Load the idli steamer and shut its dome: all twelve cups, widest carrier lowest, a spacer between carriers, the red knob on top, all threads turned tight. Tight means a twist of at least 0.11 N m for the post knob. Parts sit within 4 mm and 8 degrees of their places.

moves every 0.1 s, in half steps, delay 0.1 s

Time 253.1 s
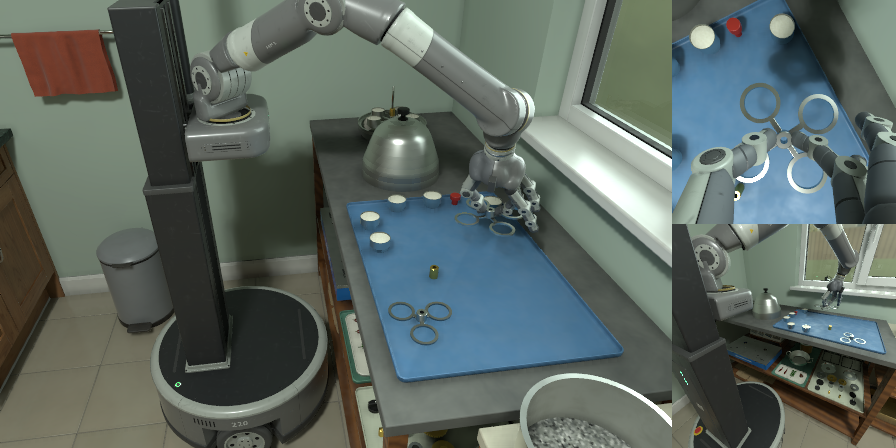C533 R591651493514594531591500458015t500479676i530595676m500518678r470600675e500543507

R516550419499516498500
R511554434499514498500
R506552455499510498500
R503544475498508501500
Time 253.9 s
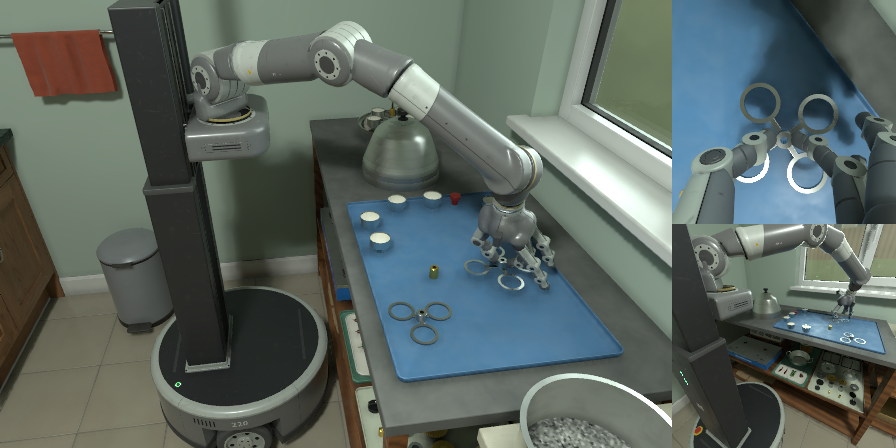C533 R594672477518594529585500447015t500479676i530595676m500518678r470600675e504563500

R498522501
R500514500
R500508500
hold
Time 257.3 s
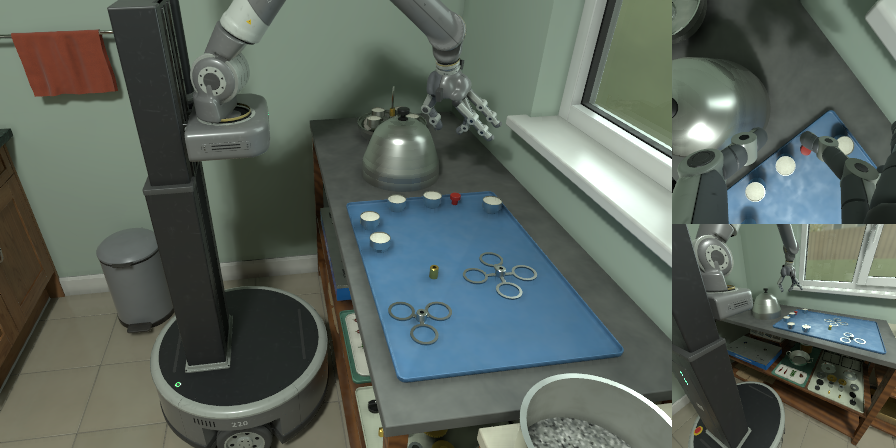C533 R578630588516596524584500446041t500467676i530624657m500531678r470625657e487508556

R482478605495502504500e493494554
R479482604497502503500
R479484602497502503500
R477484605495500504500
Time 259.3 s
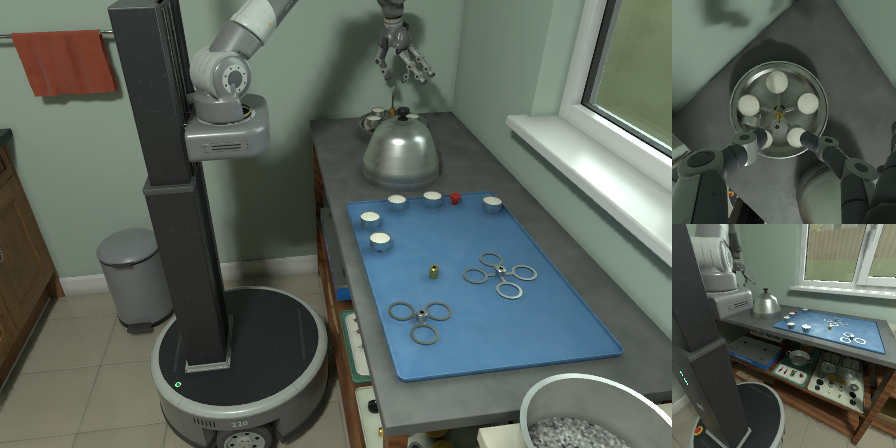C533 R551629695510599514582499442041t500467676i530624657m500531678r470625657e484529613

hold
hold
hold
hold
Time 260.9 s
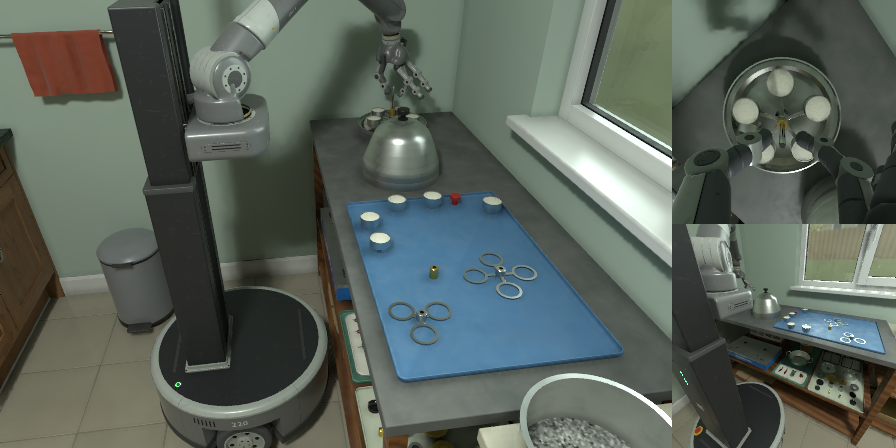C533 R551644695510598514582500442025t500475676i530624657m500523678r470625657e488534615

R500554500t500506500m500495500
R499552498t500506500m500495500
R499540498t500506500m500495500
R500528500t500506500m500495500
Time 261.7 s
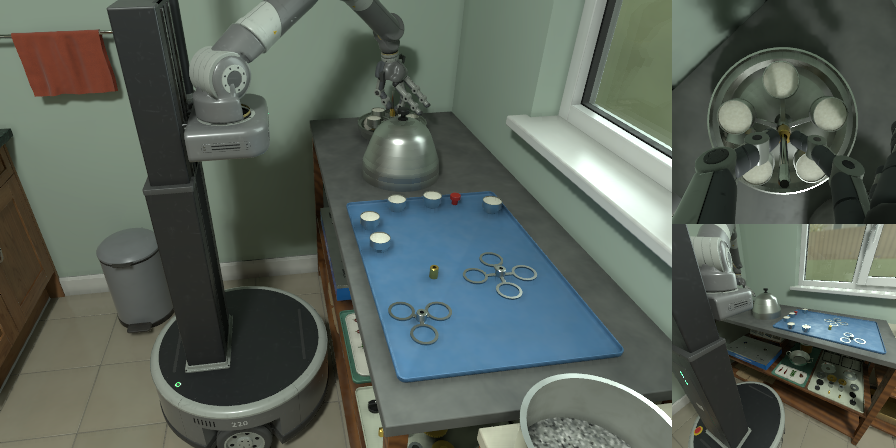C533 R551655695511598515582500443011t500483676i530622659m500517678r470623658e490539617

Ri500494505
Ri500495504r500497502
Ri500494504r500501499
hold
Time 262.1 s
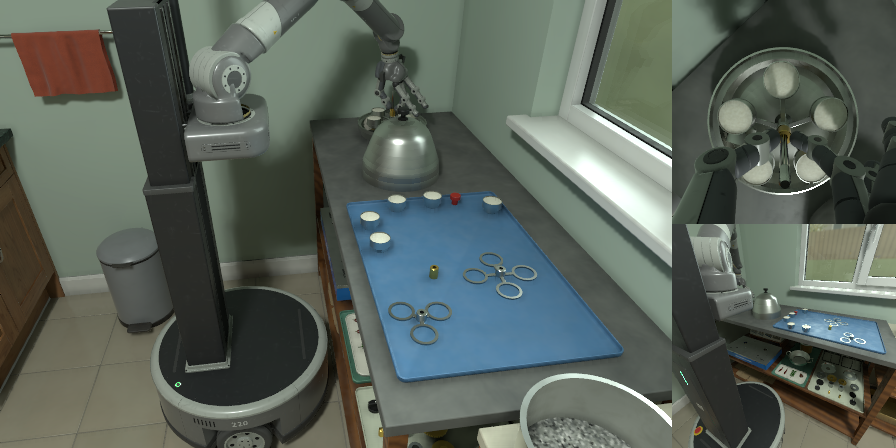C533 R551655695511598515582500443011t500483676i530615665m500517678r470614666e490539617

hold
R503508497t500502499i500501500m500496499r500502499
R501502497t500501500i500503499m500499500r500501500
R501502497t500499500i500502499m500502500
Rt500497500m500503500
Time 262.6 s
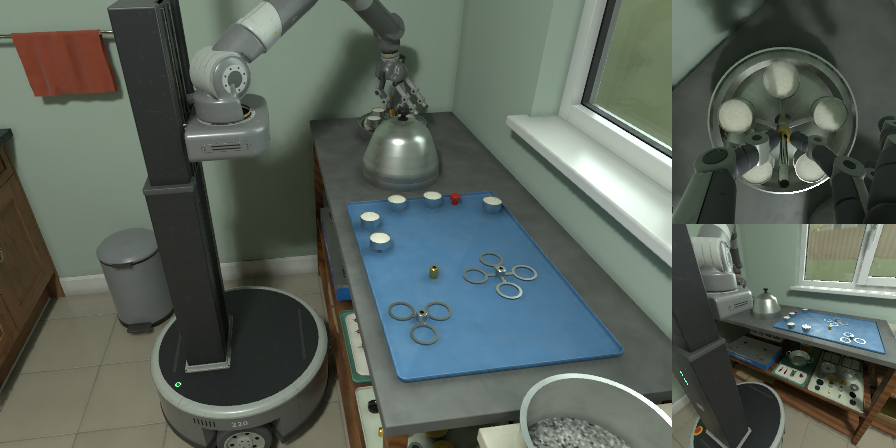C533 R551655695510598515582500442013t500482676i530616665m500518678r470614666e490539617

R501506497t500496500m500504500
R501510497t500491500i500503498m500506500r500503498
R502510499t500491500i500506495m500504500r500507494
R502508499t500492500i500506495
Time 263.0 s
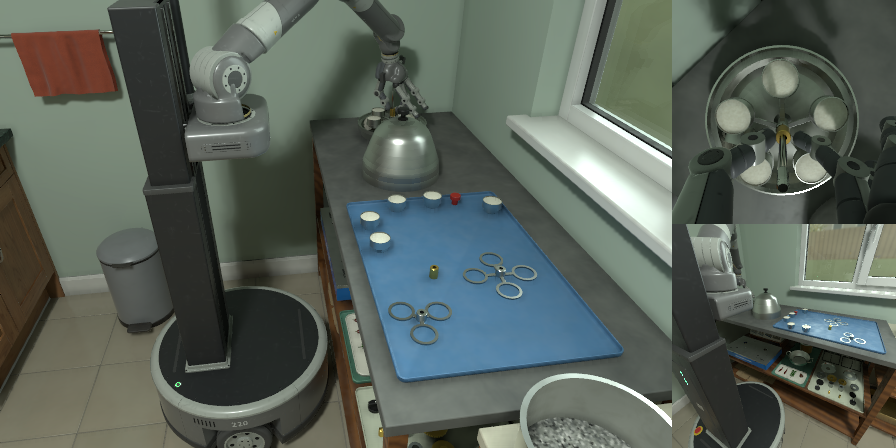C533 R551657695510598514582500442027t500474676i530619662m500524678r470618663e490540617

Rt500497500i500505495m500501500r500507494
Rt500501500i500504497r500505495
Ri500503498r500504497
hold
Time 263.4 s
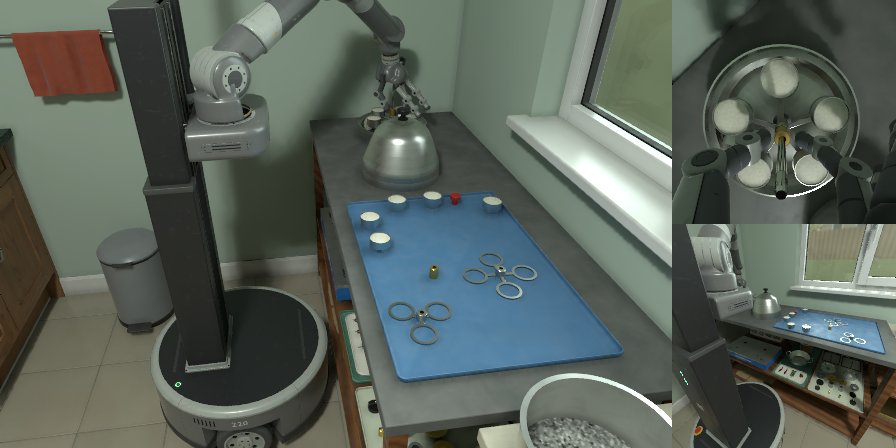C533 R551657695510598514582500442028t500473676i530625657m500524678r470623658e490540618

Rt500504500m500496500
Rt500505500m500495500
Rt500505500m500495500
Rt500505500i500501499m500495500
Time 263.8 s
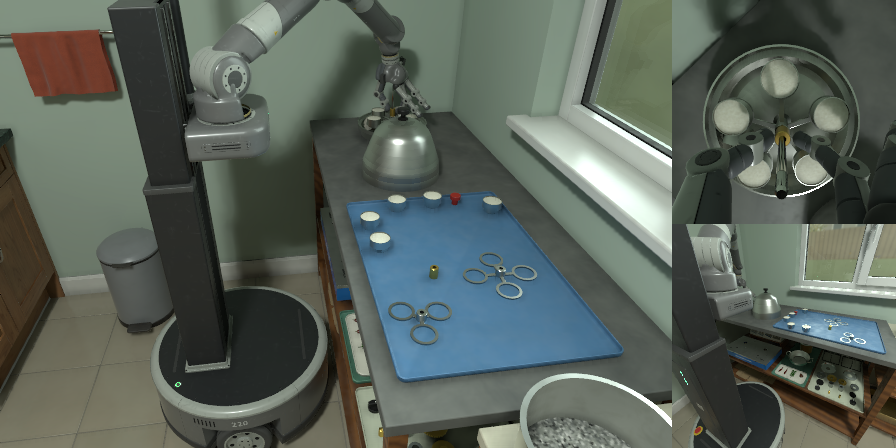C533 R551657695510598514582500442020t500477676i530624658m500520678r470624657e490540618

Rt500501500m500495500
Rt500499500m500495500
Rt500503499m500497499
Rt500508497i500499501m500491496r500497502
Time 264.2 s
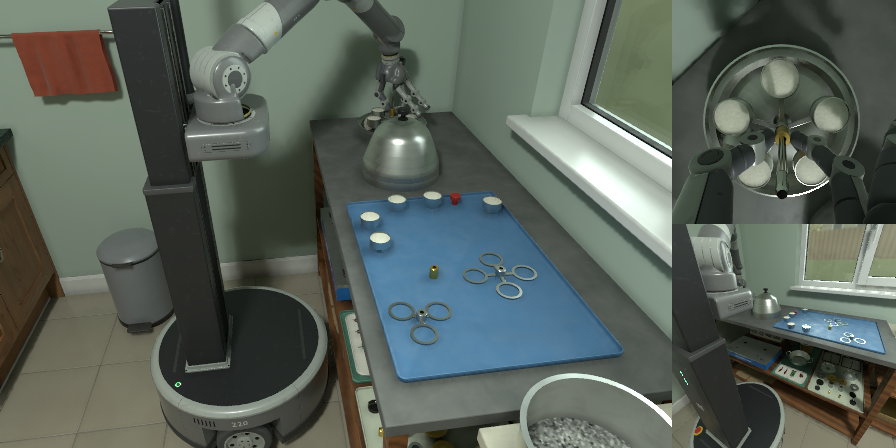C533 R551657695510598514582500442016t500477676i530623658m500517678r470624657e490540618

Rt500513496i500495504m500486494r500493506
Rt500513496i500491507m500484493r500493506
Rt500512496i500492507m500484493r500492506
Ri500492506r500492506
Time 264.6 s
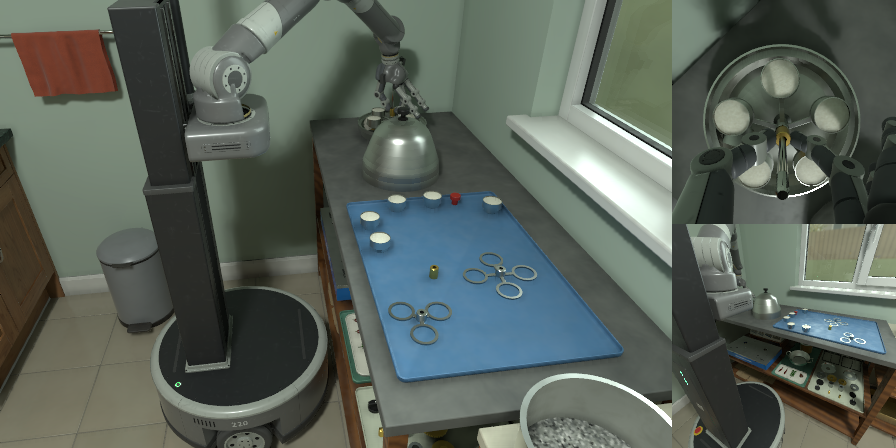C533 R551657695510598514582500442013t500480676i530615665m500516678r470615665e490540618

Ri500492505r500492506
Ri500492505r500492505
Ri500492505r500492505
R500498500i500492505r500493504
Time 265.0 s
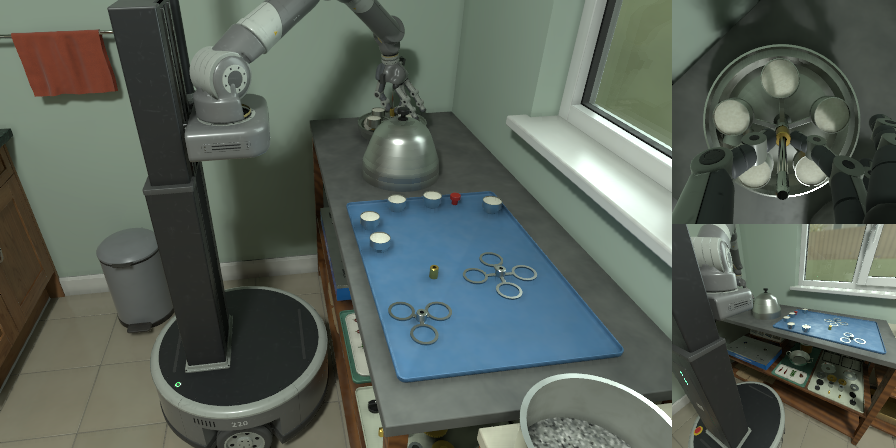C533 R551657695510598514582500442013t500480676i530605672m500516678r470606671e490540618

R500494500i500493504r500493504
R499488498
R499480498r500495502
R499472498
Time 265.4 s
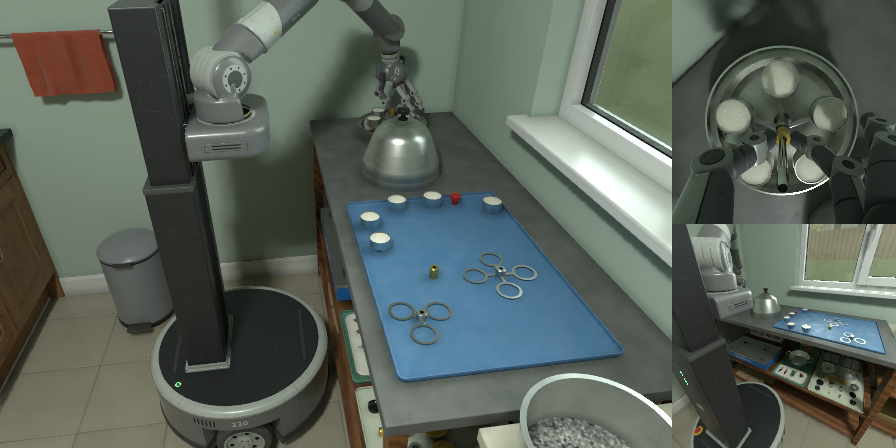C533 R551654695510598514582500442013t500480676i530599675m500516678r470599675e490539617

R500458500i500498501r500497501
R500446500r500496502
R499440498
R499440498
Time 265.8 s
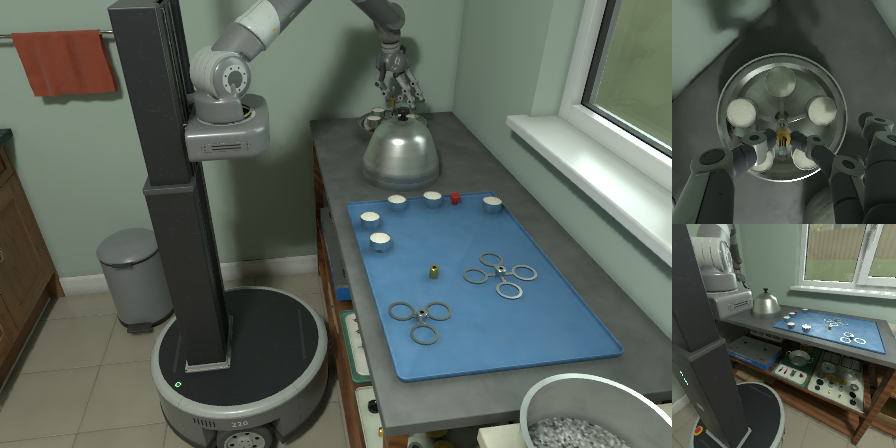C533 R551644695511598514582500442013t500480676i530598675m500516678r470595676e487534615

R500438500
R502438499
R500440500
R499444498
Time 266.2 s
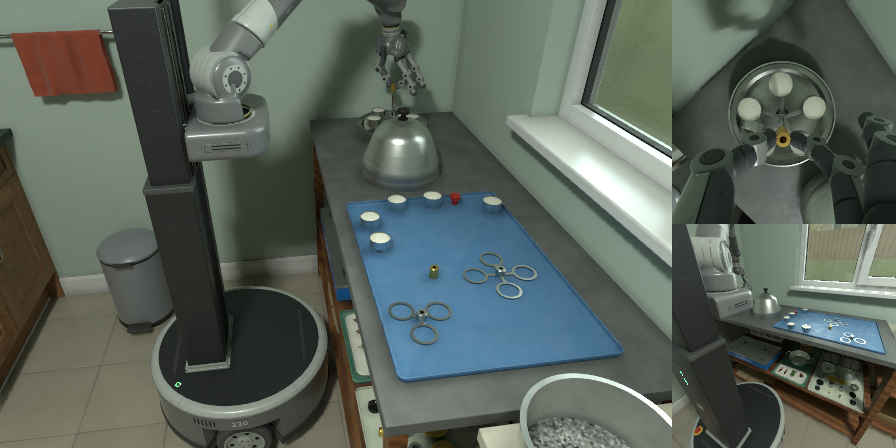C533 R551629695511598514582500442013t500480676i530598675m500516678r470594677e485529613

R492454495
R481470490
R459500475
R437530462
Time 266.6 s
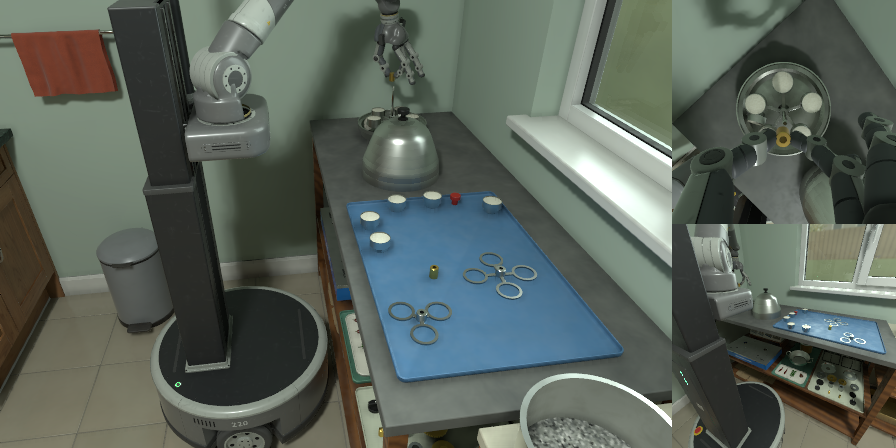C533 R544626691511598514582500442013t500480676i530598675m500516678r470594677e481522609

R428550457500502500500
R431558458500504500500
R433566459
R436568460499504503500
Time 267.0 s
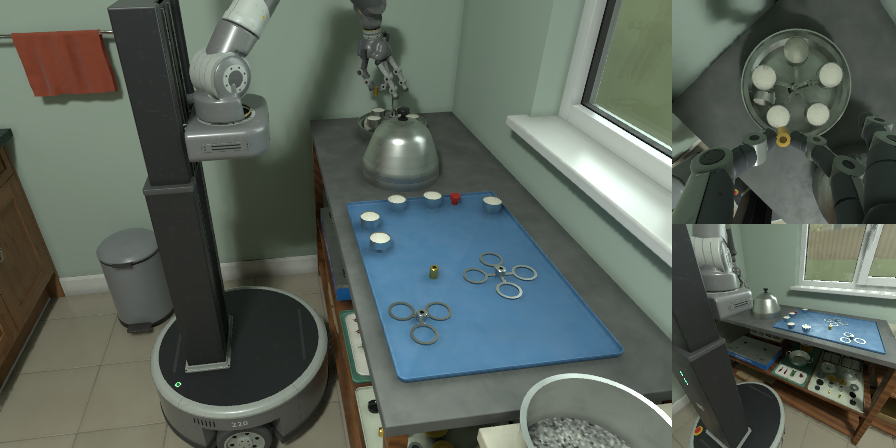C533 R529640681511598514581500441013t500480676i530598675m500516678r470594677e475515606

R438570459e492492497
R440570459500504500500e494496500
R440568459
R440564461
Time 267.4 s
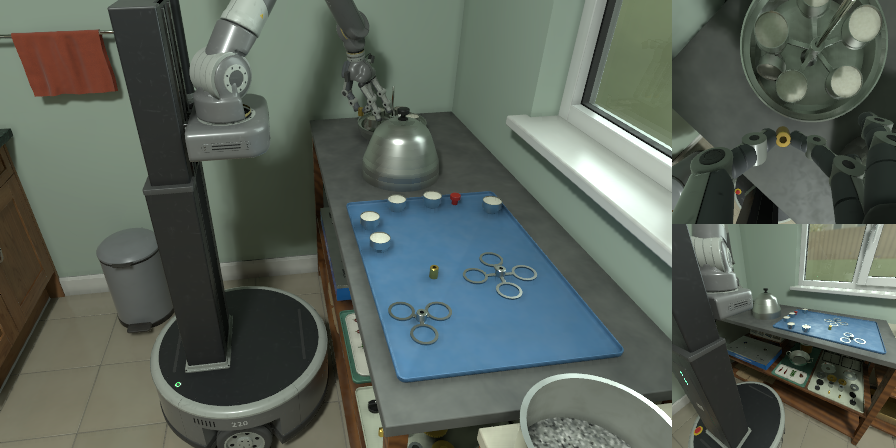C533 R516655672511598514579500439013t500480676i530598675m500516678r470594677e472514606

R448558464
R458548469
R476536481
R491528493
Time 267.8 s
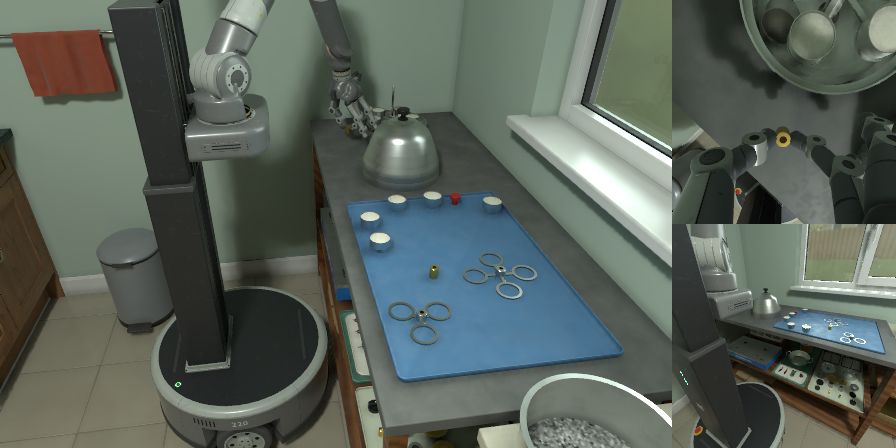C533 R508664667511598514579500439013t500480676i530598675m500516678r470594677e471515609

R499532498
R500536500
R500532500
R499528498
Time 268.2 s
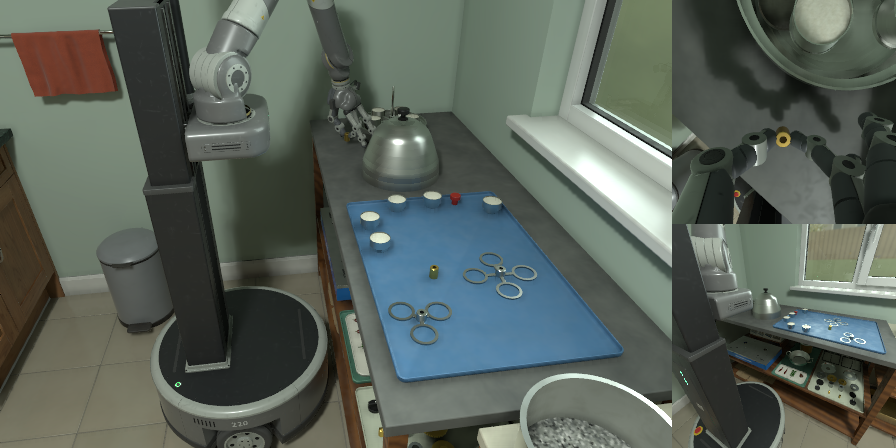C533 R508671667511598514579500439013t500480676i530598675m500516678r470594677e473519613

R500518500
R500510500
R500504500
hold
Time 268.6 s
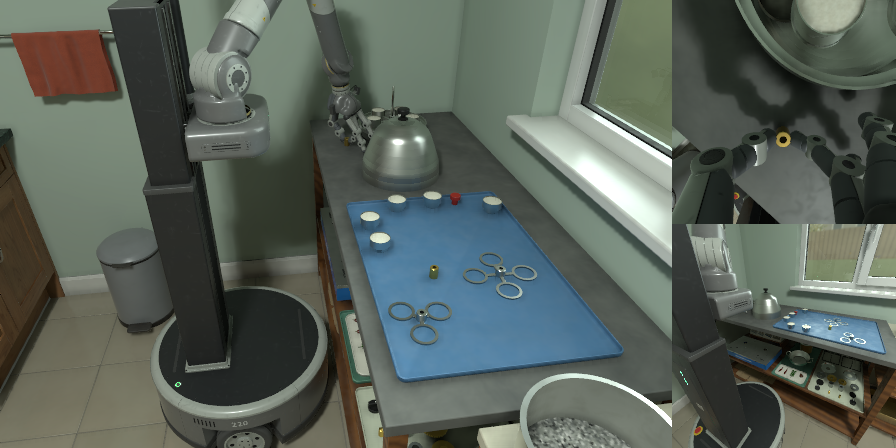C533 R508674667511598514579500439013t500480676i530598675m500516678r470594677e474521614

hold
R500500500t500509497m500488495
Rt500503499m500496499
R499498498t500499500m500501500
R499494498t500498500m500502500
R500486500t500496500m500503500
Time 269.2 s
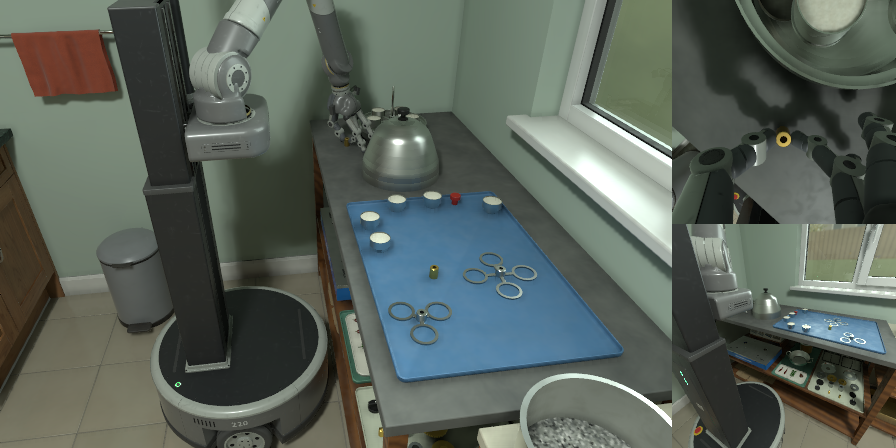C533 R508674667511598514579500439017t500478676i530598675m500519678r470594677e474521614

R500476500t500495500m500503500
R505456502t500491500i500513492m500510500r500515492
R511436507t500493500i500520488r500520488
R526422518502500499500i500520487r500521487
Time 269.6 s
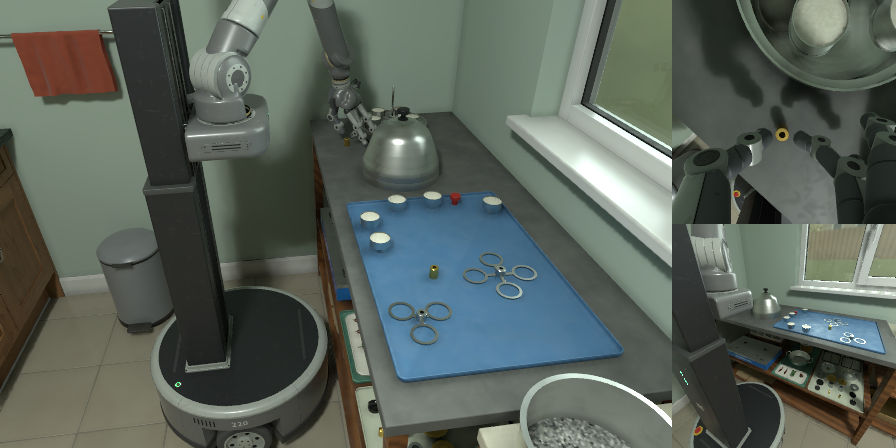C533 R510663668511598514579500439034t500470676i530612667m500527678r470609669e471516610

R540418528504498499500i500514489r500516489
R550416530507498495500i500508493r500511492
R550418530510498492500i500505496r500507494
R551420532512498491500i500503497
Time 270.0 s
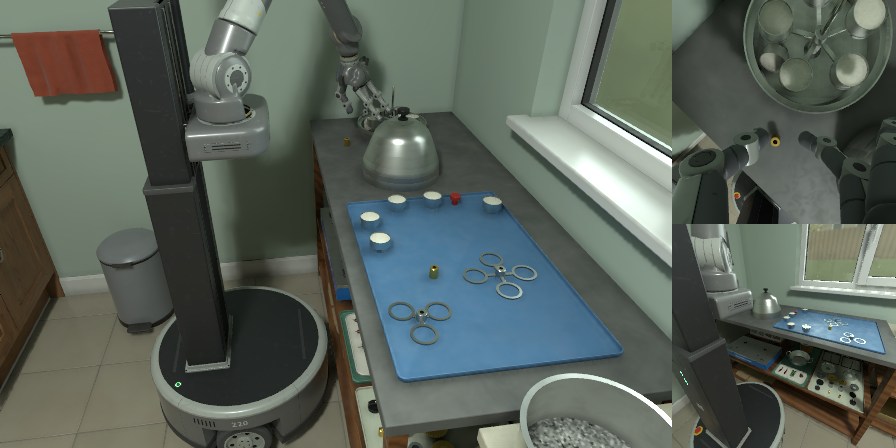C533 R519646674515597519580500440036t500469676i530620661m500529678r470622659e469510602

R553422533514498491500i500505496
R560430535515498488500
R564436540517496487500r500501499e516498479
R570452544515496490500
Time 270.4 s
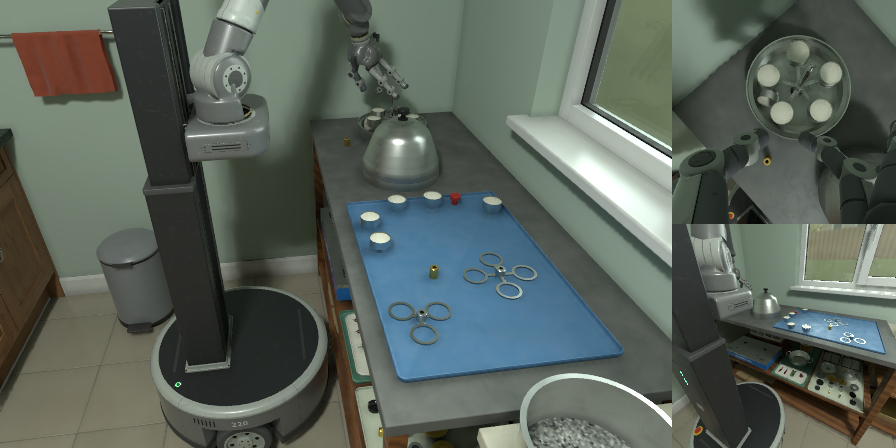C533 R532630683522593530581500442036t500469676i530624657m500529678r470624657e470508597

R577470546514498491500
R572494543512498491500
R559516538510498492500
R541526523507500495500
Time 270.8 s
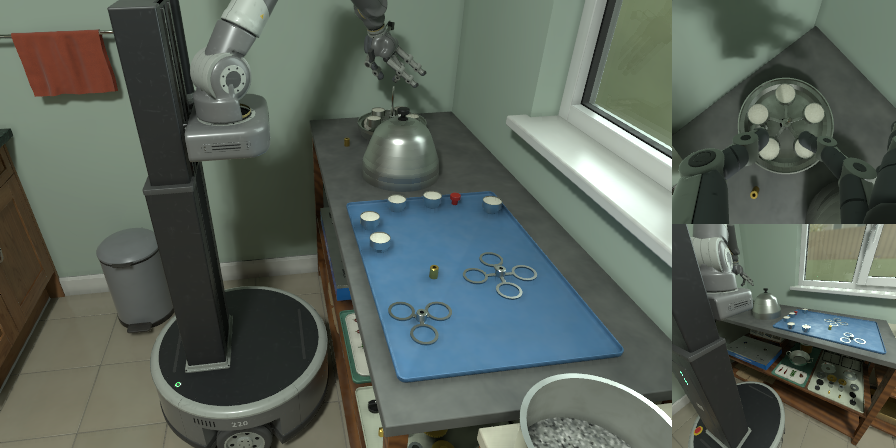C533 R549629693527588538582500443036t500469676i530624657m500529678r470625657e478514600

R519524512506500498500
R507514506
hold
hold
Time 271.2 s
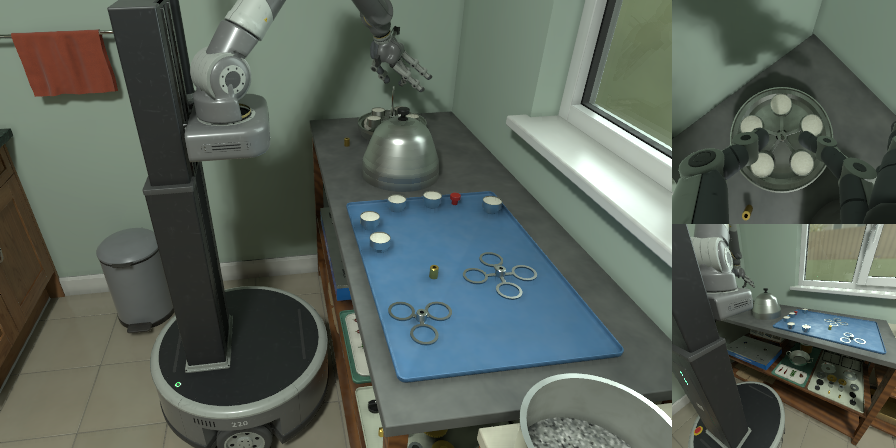C533 R550631694527588540582500443036t500469676i530624657m500529678r470625657e481517601

hold
R500526500
R500552500500502500500
R500570500
R498572501
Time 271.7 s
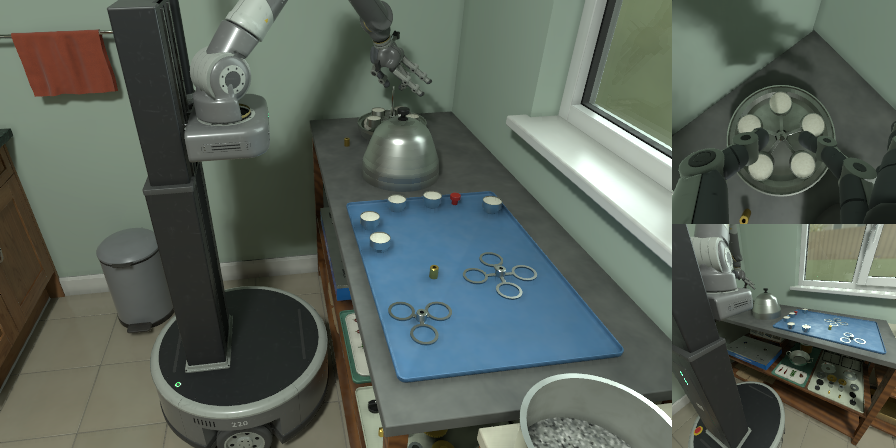C533 R551639694527588540582500442036t500469676i530624657m500529678r470625657e484520604

R499574498
R500570500
R500564500
R500556500
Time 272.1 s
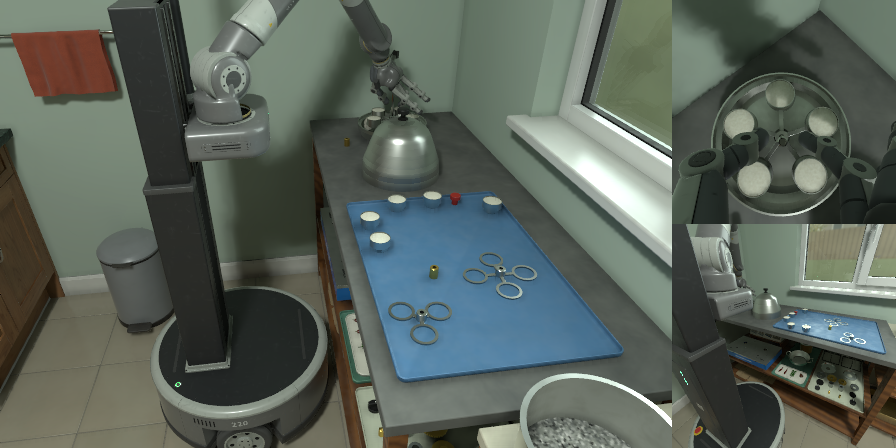C533 R551657694527588540582501442036t500469676i530624657m500529678r470625657e488528609

R499544498
R499530498
R499516498
R500508500
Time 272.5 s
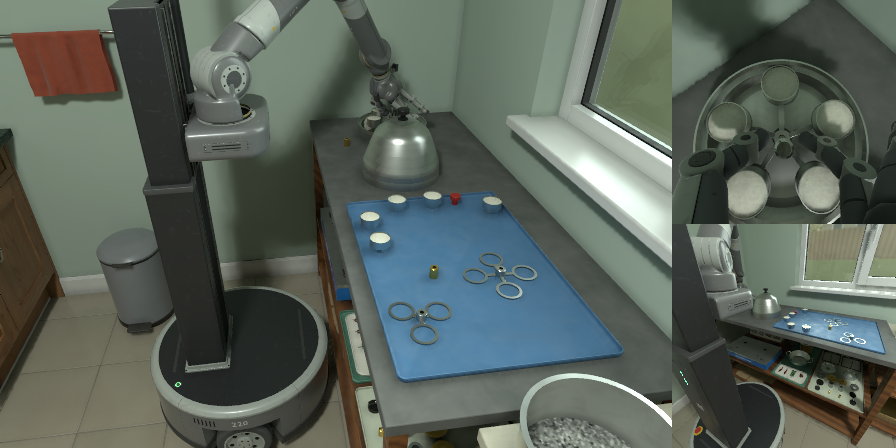C533 R550664694528588540582500442036t500469676i530624657m500529678r470625657e490532612

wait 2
R500500500
hold
Rt500504500m500496500
Rt500505500m500495500
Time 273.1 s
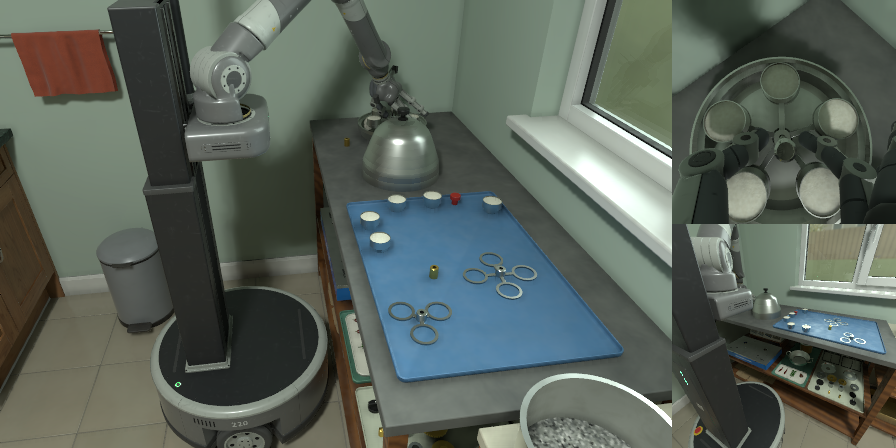C533 R550664694528587540582500442035t500469676i530624657m500528678r470625657e490533612

Rm500495500
Rt500505500m500495500
Rt500505500m500495500
Rt500505500m500495500
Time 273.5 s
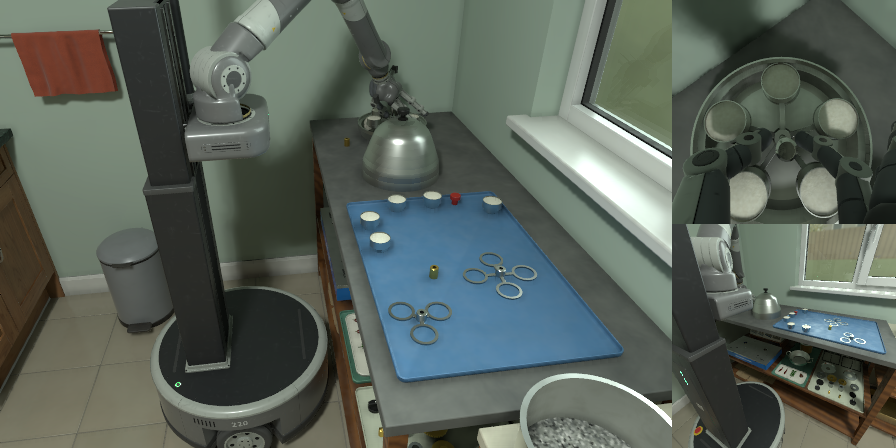C533 R550664694527587540582501442024t500474676i530624657m500522678r470625657e490533612

Rt500505500m500495500
Rt500505500m500495500
Rt500501500m500499500
Rt500509497i500497502m500487495r500497503
Rt500517493i500494505m500475488r500493506
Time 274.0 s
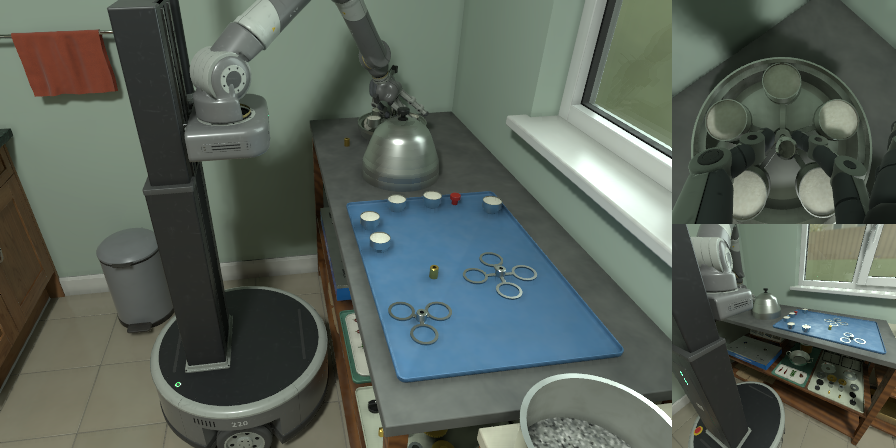C533 R550664694527587540582501442018t500477676i530624658m500518678r470624657e490533612

Rt500523489i500493506m500467482r500493506
R500502500i500492506m500468483r500492506
Rt500523490i500492506m500468484r500492506
Rt500522491i500492506r500492506
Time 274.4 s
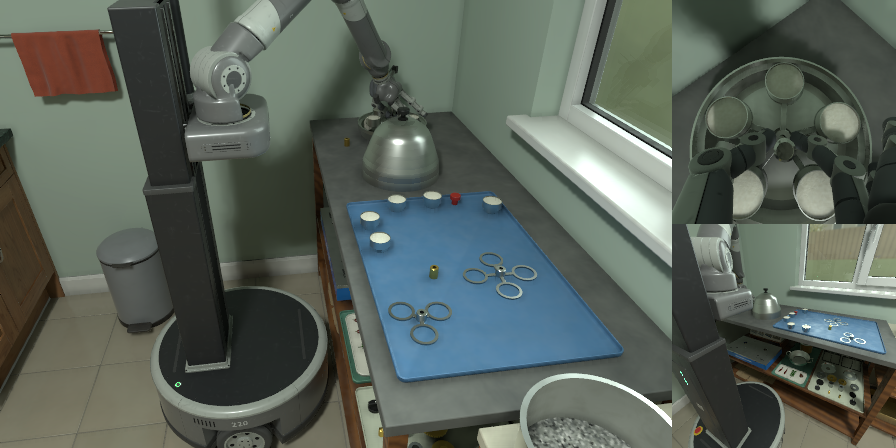C533 R550664694528587540582500442015t500479675i530614665m500517677r470615665e490533612

Ri500492505r500492505
Ri500492505r500492505
Ri500509493r500509494
Rr500513491
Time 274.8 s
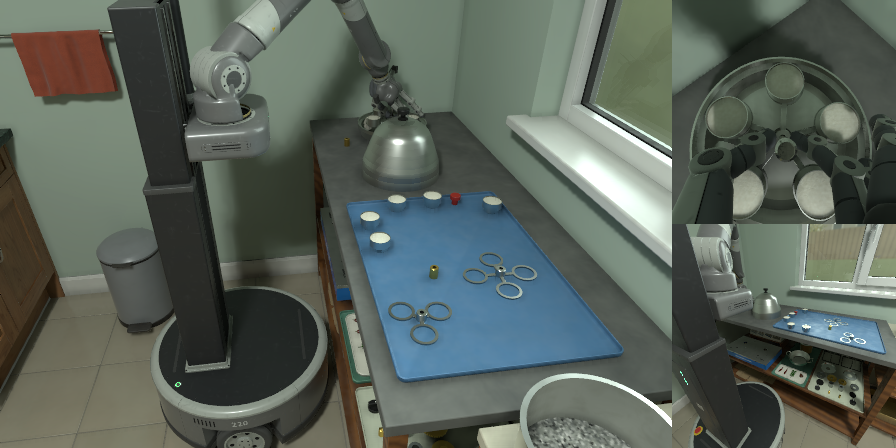C533 R550664694528588540582500442015t500479675i530606670m500517677r470607670e490533612

Ri500512491r500512491
Ri500510492r500508493
Ri500508494r500508493
Ri500506495r500506495
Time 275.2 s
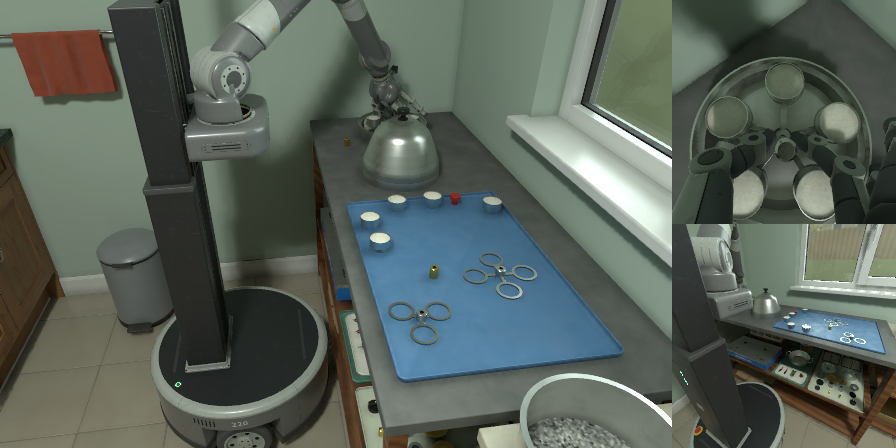C533 R550664694528588540582500442015t500479675i530623658m500517677r470623658e490533612

hold
hold
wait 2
R500498500
R500496500
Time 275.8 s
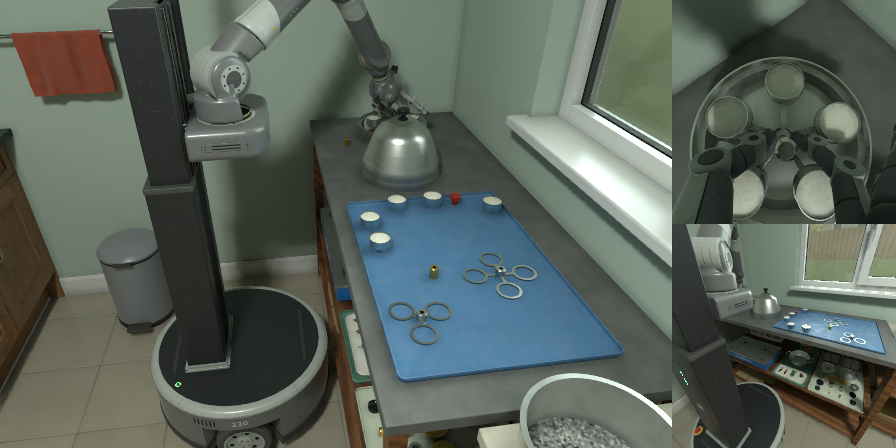C533 R550664694528588540582500442015t500479675i530626656m500517677r470626655e489533612

R500490500
R500486500
R500478500
R500476500
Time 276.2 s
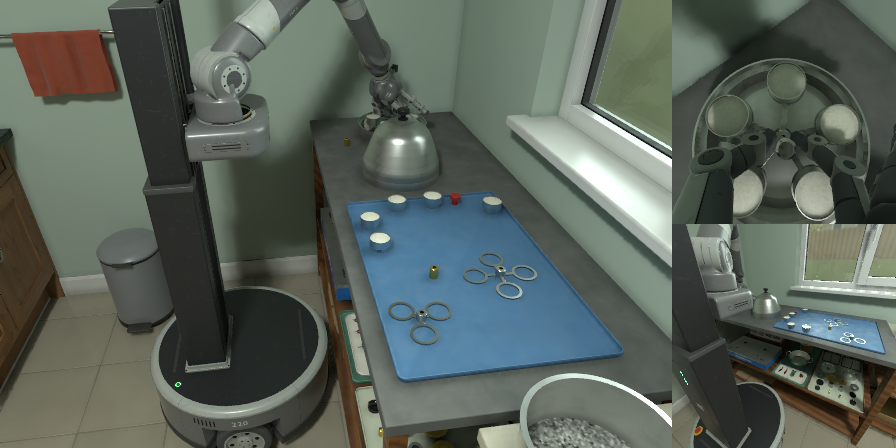C533 R550662694528588540582500442014t500479675i530626656m500517677r470626655e489531611

R500468500
R499466498
R499464498
R500466500
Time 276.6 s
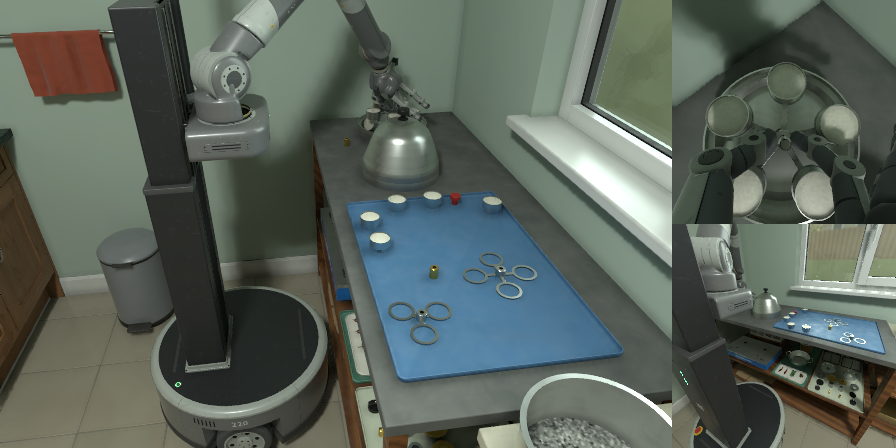C533 R550655694528588540582500442014t500479675i530626656m500517677r470626655e487528609

R502466499
R500466500
R499466498
R500466500
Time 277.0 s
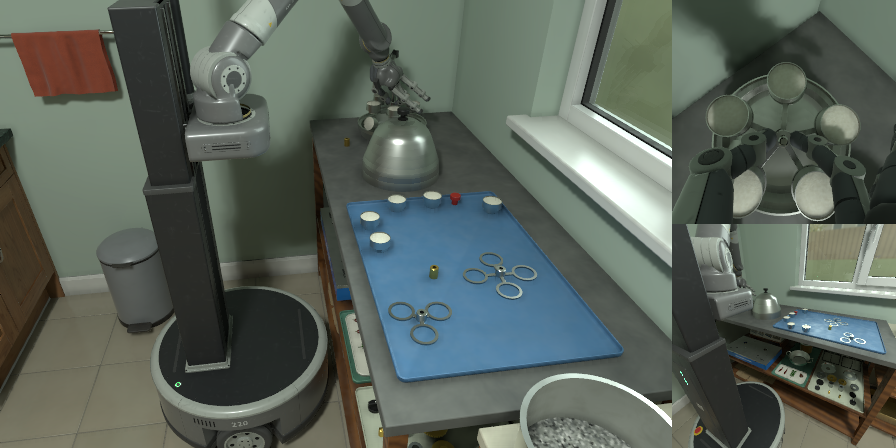C533 R550648694528588540582500442014t500479675i530626656m500517677r470626655e485524607

R499466498e494486489
R499466498e493486488
R500466500e494486489
R500468500e494486489
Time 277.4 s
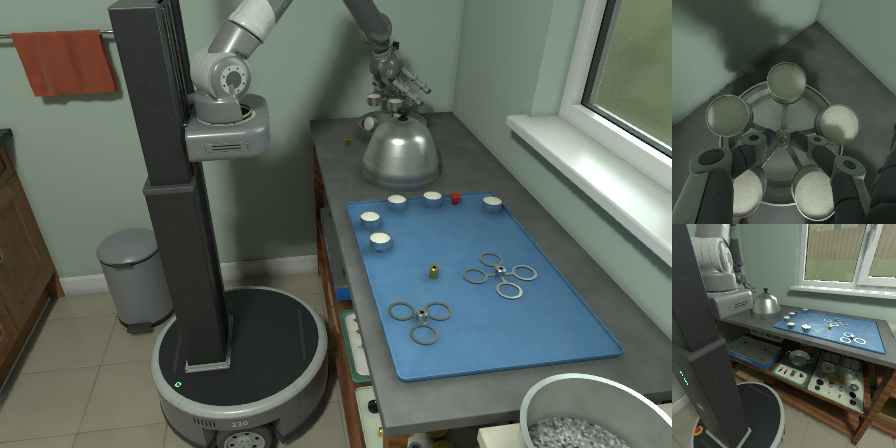C533 R550642694528588540582500442014t500479675i530626656m500517677r470626655e484521605

R500466500e492486490
R499466498e492486490
R499466498e492488490
R499468498e492488490
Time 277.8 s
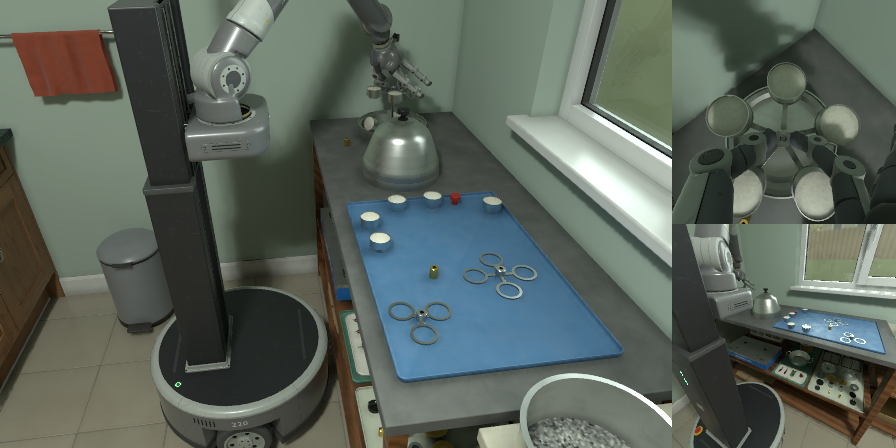C533 R550636694528588540582500442014t500479675i530626656m500517677r470626655e482518603

R499466498e492488490
R500466500e493488492
R497474499e493492494
R498482501e494494496
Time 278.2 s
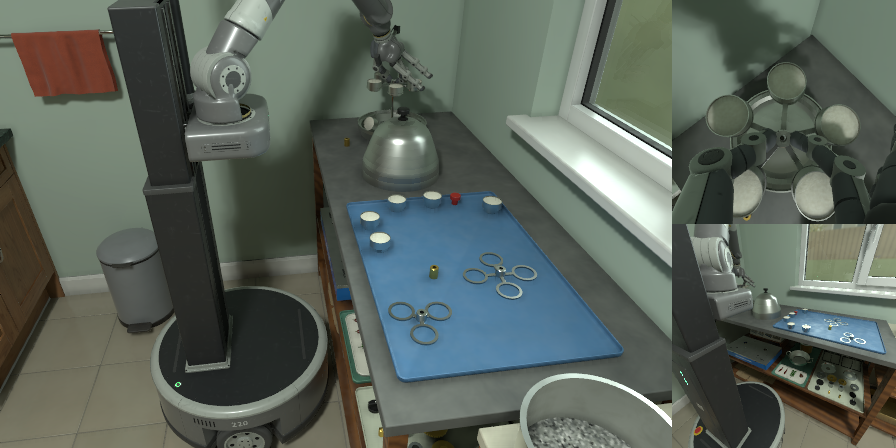C533 R551629694528588540582500442014t500479675i530626656m500517677r470626655e480516601

R499490498e497496499
Re500498500
hold
hold
hold
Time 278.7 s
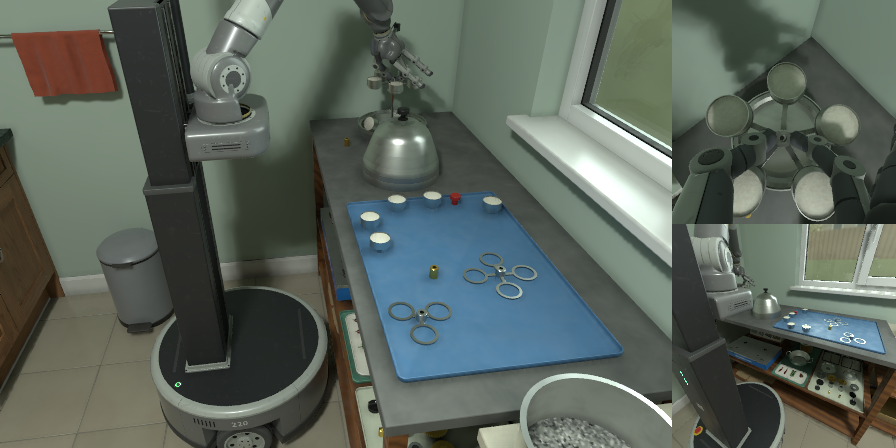C533 R551629694528588540582500442014t500479675i530626656m500517677r470626655e480515601

R498490490
R497484480
R494478462
R493474447
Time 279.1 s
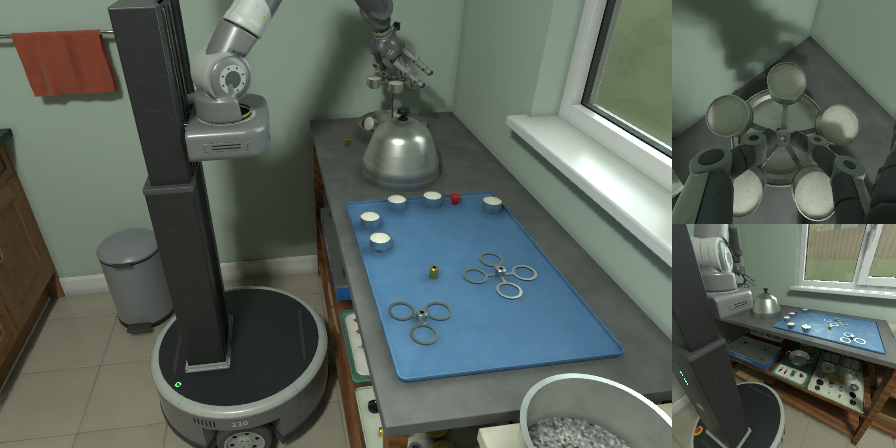C533 R550626690528587540582500442014t500479675i530626656m500517677r470626655e478512597

R493470430
R492466417
R492468411
R492470411
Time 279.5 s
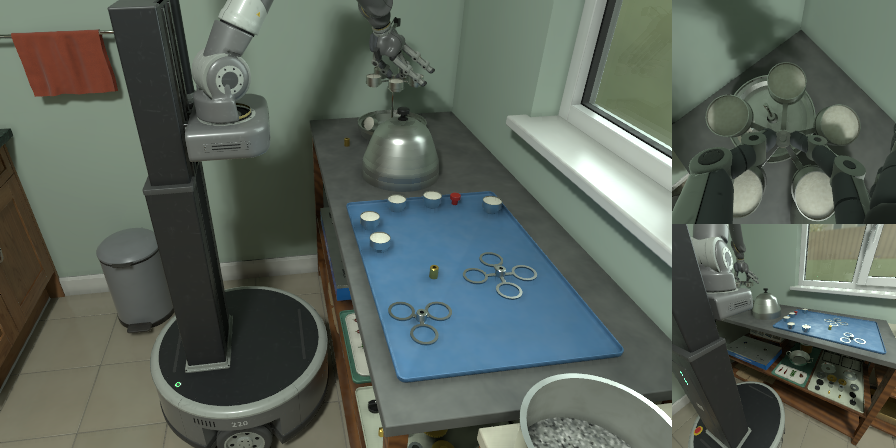C533 R548619670528587540582500442014t500479675i530626656m500517677r470626655e474504584

R494474410
R494474410e476474436
R493476408e475478439
R495478408
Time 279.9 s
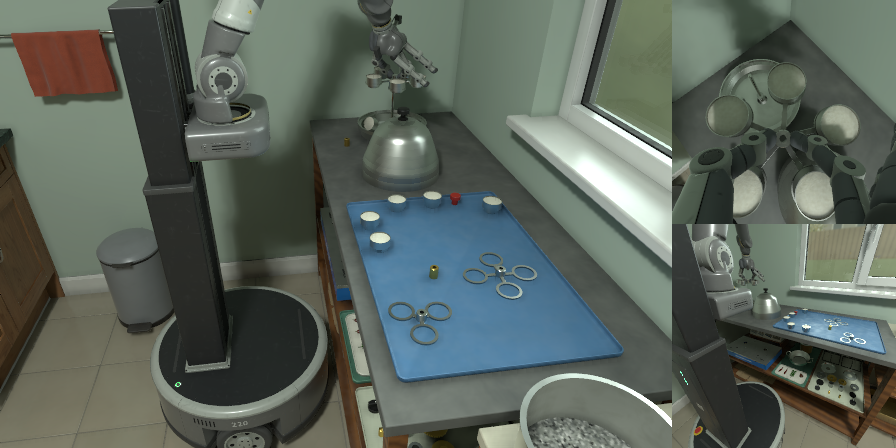C533 R547615653528587540582500442014t500479675i530626656m500517677r470626655e468498570

R496482410
R498484409
R498488409
R498490409
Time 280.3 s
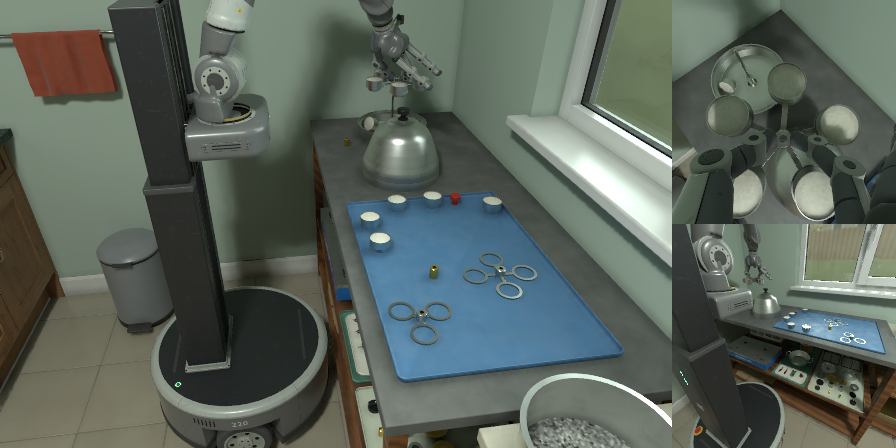C533 R547612630528587540582500442014t500479675i530626656m500517677r470626655e460494561

R500492408
R501496408
R501500408
R501502408
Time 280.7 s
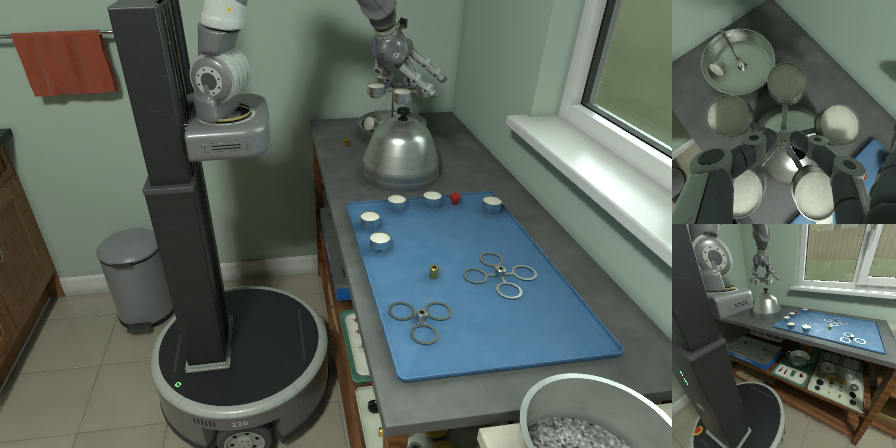C533 R547611610528587540582500442014t500479675i530626656m500517677r470626655e454492556

R503506407
R506508408
R506512408
R505516411
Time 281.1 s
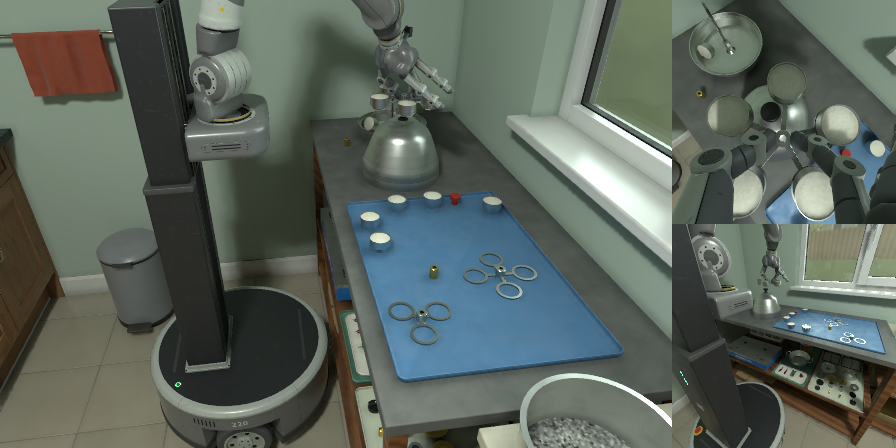C533 R549614592528587540582500442014t500479675i530626656m500517677r470626655e452492552

R507520410498502501500
R509524411
R510528413500502500500e522512457
R511530415
